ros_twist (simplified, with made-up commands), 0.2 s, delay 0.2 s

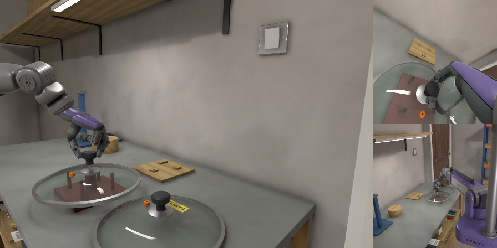R 579 -389 122, 0 0 -100, 97 -26 0, 34, tips 14 22 122, 24 71 123, 6 70 123, -8 29 64, -17 31 56. Base. Camera 381 -1052 309, 63 76 -15, 78 -63 2

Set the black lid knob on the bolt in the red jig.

twist: {linear: {x: 0.000, y: 0.000, z: -0.017}, angular: {x: 0.00, y: 0.00, z: -0.55}}
gripper: {position: 0.019}
thumb: {thumb_x: 0.000, thumb_y: 0.000, thumb_z: 0.000}
index: {index_x: 0.000, index_y: 0.000, index_z: 0.000}
middle: {middle_x: 0.000, middle_y: 0.000, middle_z: 0.000}
ring: {ring_x: 0.000, ring_y: 0.000, ring_z: 0.000}
little: {little_x: 0.000, little_y: 0.000, little_z: 0.000}
cmd_vel: {linear: {x: 0.000, y: 0.000}, angular: {z: 0.00}}
